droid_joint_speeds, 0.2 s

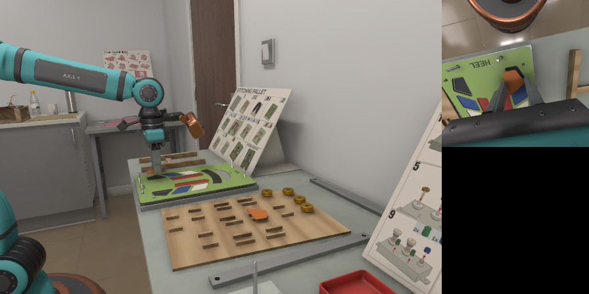R joints 26 -14 119 0 75 -10, 457 -193 53, 0 0 -100, 28 96 0, 38. Camera 112 -980 310, 58 78 -24, 79 -61 -4

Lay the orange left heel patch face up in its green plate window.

[0.00, 0.00, 0.01, 0.00, -0.01, 0.00, 0.69]
